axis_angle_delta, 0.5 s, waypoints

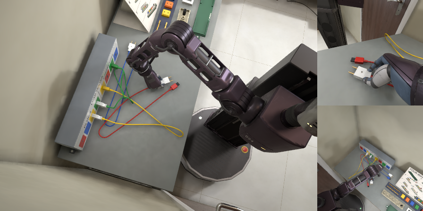R 83 -467 837, -47 19 -86, 54 84 -11, 5, tips 13 28 104, 14 54 105, 6 37 59, -8 34 53, -17 33 48. Base. Camera 474 -284 1915, -26 -11 -96, -59 80 6

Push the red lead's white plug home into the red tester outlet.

position: 4.8 4.7 6.9; rotation: 0.41 0.44 -0.80 8.0; gripper: 0.0; thumb: 0.2 1.9 -0.7; index: 0.3 -2.1 -0.8; middle: 0.0 0.0 -0.5; ring: 0.0 0.0 -0.3; little: 0.0 0.0 -0.3
base: 0.0 0.0 0.0
